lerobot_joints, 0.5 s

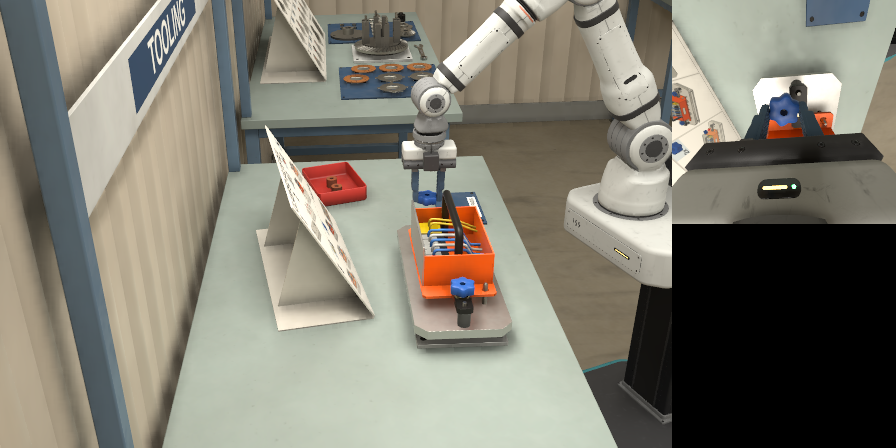R joints 13 22 111 0 47 -82, 528 -112 138, 1 -1 -100, -94 35 -1, 41. Torso joints 506. Camera 1286 1265 905, -32 -82 -47, -92 38 -3
{"j1.pos": 13.4, "j2.pos": 21.5, "j3.pos": 111.1, "j4.pos": -0.4, "j5.pos": 47.0, "j6.pos": -82.4, "grip.pos": 37, "t1.pos": 505.9}

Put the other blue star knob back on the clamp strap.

{"j1.pos": 10.5, "j2.pos": 19.2, "j3.pos": 114.7, "j4.pos": -0.1, "j5.pos": 46.0, "j6.pos": -79.7, "grip.pos": 28, "t1.pos": 505.9}
